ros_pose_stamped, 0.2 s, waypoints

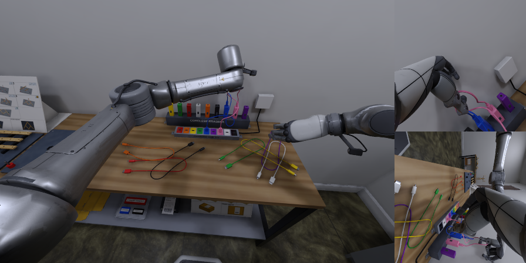R 548 -263 188, 70 25 -67, -34 94 0, 14, tips 15 30 134, 16 72 135, 6 47 80, -11 44 72. L 831 -138 258, 35 -11 -93, -88 29 -37, 32, tips 14 -17 123, 16 -83 125, 7 -47 80, -11 -43 71. Base. Head 4 42. Camera 139 3 558, 74 6 -68, 7 -100 0
right_pose: {position: {x: 0.5481, y: -0.2630, z: 0.1881}, orientation: {x: -0.158, y: 0.901, z: 0.070, w: 0.399}}
right_gripper: {position: 0.0137}
right_thumb: {thumb_x: 0.0151, thumb_y: 0.0296, thumb_z: 0.1344}
right_index: {index_x: 0.0163, index_y: 0.0720, index_z: 0.1355}
right_middle: {middle_x: 0.0064, middle_y: 0.0469, middle_z: 0.0797}
right_ring: {ring_x: -0.0110, ring_y: 0.0436, ring_z: 0.0716}
left_pose: {position: {x: 0.8309, y: -0.1377, z: 0.2580}, orientation: {x: -0.575, y: 0.797, z: -0.152, w: 0.111}}
left_gripper: {position: 0.0316}
left_thumb: {thumb_x: 0.0142, thumb_y: -0.0174, thumb_z: 0.1229}
left_index: {index_x: 0.0162, index_y: -0.0832, index_z: 0.1246}
left_middle: {middle_x: 0.0071, middle_y: -0.0472, middle_z: 0.0801}
left_ring: {ring_x: -0.0107, ring_y: -0.0433, ring_z: 0.0709}
base: {forward: 0.0000, left: 0.0000, turn_left: 0.000}
head: {pan: 0.074, tilt: 0.737}

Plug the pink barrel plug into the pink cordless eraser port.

right_pose: {position: {x: 0.5483, y: -0.2631, z: 0.1880}, orientation: {x: -0.158, y: 0.901, z: 0.070, w: 0.399}}
right_thumb: {thumb_x: 0.0146, thumb_y: 0.0289, thumb_z: 0.1343}
right_index: {index_x: 0.0164, index_y: 0.0713, index_z: 0.1358}
right_middle: {middle_x: 0.0063, middle_y: 0.0471, middle_z: 0.0800}
right_ring: {ring_x: -0.0111, ring_y: 0.0436, ring_z: 0.0717}
left_pose: {position: {x: 0.8293, y: -0.1350, z: 0.2912}, orientation: {x: -0.576, y: 0.795, z: -0.151, w: 0.112}}
left_thumb: {thumb_x: 0.0146, thumb_y: -0.0173, thumb_z: 0.1230}
left_index: {index_x: 0.0162, index_y: -0.0833, index_z: 0.1245}
left_middle: {middle_x: 0.0071, middle_y: -0.0473, middle_z: 0.0794}
left_ring: {ring_x: -0.0107, ring_y: -0.0437, ring_z: 0.0707}
base: {forward: 0.0000, left: -0.0001, turn_left: 0.000}
head: {pan: 0.073, tilt: 0.737}
